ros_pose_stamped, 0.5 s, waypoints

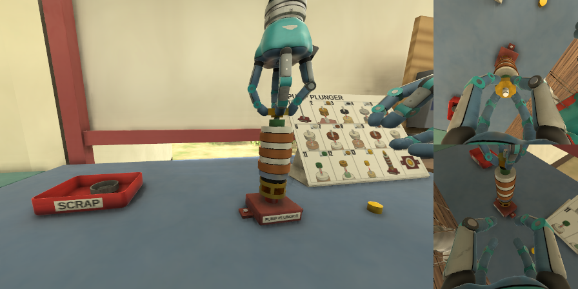R 397 -195 162, 27 70 -65, 50 -68 -53, 44, tips 0 -28 123, 28 0 123, 0 28 123, -29 0 123. L 450 -55 196, 1 0 -100, -8 -100 0, 27, tips 0 20 123, 20 0 123, 0 -21 123, -21 0 122. Base. Head 8 10. Camera 171 13 178, 98 14 -17, 14 -99 0
right_pose: {position: {x: 0.3973, y: -0.1947, z: 0.1620}, orientation: {x: -0.889, y: -0.194, z: -0.230, w: 0.346}}
right_gripper: {position: 0.0436}
right_thumb: {thumb_x: 0.0000, thumb_y: -0.0285, thumb_z: 0.1234}
right_index: {index_x: 0.0283, index_y: 0.0000, index_z: 0.1233}
right_middle: {middle_x: 0.0000, middle_y: 0.0285, middle_z: 0.1232}
right_ring: {ring_x: -0.0285, ring_y: 0.0000, ring_z: 0.1231}
left_pose: {position: {x: 0.4498, y: -0.0546, z: 0.1955}, orientation: {x: -0.999, y: 0.041, z: -0.003, w: 0.001}}
left_gripper: {position: 0.0270}
left_thumb: {thumb_x: 0.0000, thumb_y: 0.0197, thumb_z: 0.1230}
left_index: {index_x: 0.0199, index_y: 0.0000, index_z: 0.1234}
left_middle: {middle_x: 0.0000, middle_y: -0.0207, middle_z: 0.1228}
left_ring: {ring_x: -0.0206, ring_y: 0.0000, ring_z: 0.1223}
base: {forward: 0.0000, left: 0.0000, turn_left: 0.000}
head: {pan: 0.140, tilt: 0.167}

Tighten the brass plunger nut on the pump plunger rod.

right_pose: {position: {x: 0.3971, y: -0.1948, z: 0.1619}, orientation: {x: -0.888, y: -0.194, z: -0.230, w: 0.346}}
right_gripper: {position: 0.0440}
right_thumb: {thumb_x: 0.0000, thumb_y: -0.0283, thumb_z: 0.1236}
right_index: {index_x: 0.0287, index_y: 0.0000, index_z: 0.1234}
right_middle: {middle_x: 0.0000, middle_y: 0.0292, middle_z: 0.1233}
right_ring: {ring_x: -0.0289, ring_y: 0.0000, ring_z: 0.1232}
left_pose: {position: {x: 0.4486, y: -0.0550, z: 0.1951}, orientation: {x: -0.825, y: 0.565, z: -0.001, w: 0.002}}
left_gripper: {position: 0.0121}
left_thumb: {thumb_x: 0.0000, thumb_y: -0.0029, thumb_z: 0.1102}
left_index: {index_x: -0.0129, index_y: 0.0000, index_z: 0.1025}
left_middle: {middle_x: 0.0010, middle_y: 0.0103, middle_z: 0.1038}
left_ring: {ring_x: 0.0082, ring_y: 0.0000, ring_z: 0.1045}
